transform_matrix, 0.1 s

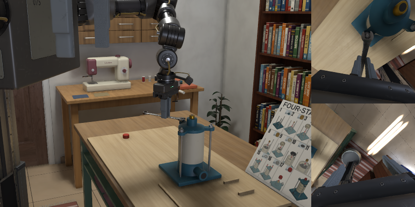R 425 -436 536, 0 0 -100, 0 -100 0, 110. L 390 327 209, 0 0 -100, -29 -96 1, 14. Base. Camera 622 -880 579, -21 94 -26, 98 22 0
right matrix: 1.000 0.000 0.000 0.425 0.000 -1.000 0.002 -0.436 0.000 -0.002 -1.000 0.536; gripper: 0.110
left matrix: 0.957 -0.291 -0.001 0.390 -0.291 -0.957 -0.005 0.327 0.000 0.005 -1.000 0.209; gripper: 0.014
base: 0.000 0.000 0.000

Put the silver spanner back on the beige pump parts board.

right matrix: 1.000 0.000 0.001 0.425 0.000 -1.000 0.001 -0.435 0.001 -0.001 -1.000 0.537
left matrix: 0.971 -0.241 -0.001 0.388 -0.241 -0.971 -0.005 0.326 0.000 0.005 -1.000 0.209; gripper: 0.011
